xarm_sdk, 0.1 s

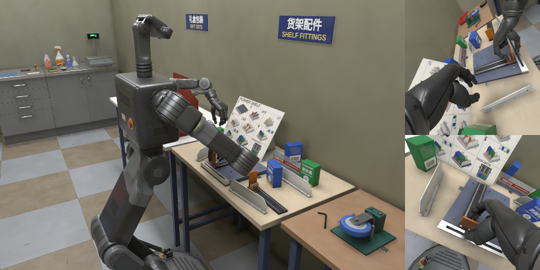R 338 35 72, -12 27 -95, 99 0 -13, 37, tips 15 21 124, 23 72 125, 6 75 125, -10 41 63, -22 40 56. L 461 197 195, 0 0 -100, -32 95 0, 22, tips 15 -28 124, 24 -65 125, 6 -65 125, -10 -40 66, -22 -39 60. Base. Camera -423 -1198 786, 45 81 -37, 87 -49 -2
right.set_servo_cartesian([337.9, 35.4, 72.0, -172.5, -15.6, 88.2])
right.set_gripper_position(330)
right.move_thumb(14.7, 20.9, 124.1)
right.move_index(23.5, 71.8, 125.2)
right.move_middle(6.3, 74.5, 124.9)
right.move_ring(-9.7, 40.6, 63.0)
right.move_little(-21.9, 39.7, 55.7)
left.set_servo_cartesian([460.8, 196.7, 195.0, -179.7, 0.0, -161.5])
left.set_gripper_position(198)
left.move_thumb(14.9, -28.1, 124.3)
left.move_index(23.8, -65.5, 125.4)
left.move_middle(6.1, -65.5, 125.3)
left.move_ring(-10.0, -40.0, 66.1)
left.move_little(-21.7, -39.1, 59.7)
base.move(0.0, 0.0, 0.0)

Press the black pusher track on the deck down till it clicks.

right.set_servo_cartesian([338.3, 35.6, 88.0, -172.5, -15.6, 88.2])
right.set_gripper_position(338)
right.move_thumb(14.8, 20.5, 124.0)
right.move_index(23.4, 72.5, 125.1)
right.move_middle(6.4, 73.6, 124.9)
right.move_ring(-9.7, 40.8, 64.8)
right.move_little(-21.9, 39.9, 56.9)
left.set_servo_cartesian([460.8, 196.8, 194.9, -179.7, 0.0, -161.5])
left.set_gripper_position(200)
left.move_thumb(15.2, -27.7, 124.2)
left.move_index(23.9, -65.6, 125.5)
left.move_middle(6.1, -65.8, 125.0)
left.move_ring(-10.1, -40.1, 65.4)
left.move_little(-21.3, -39.1, 59.0)
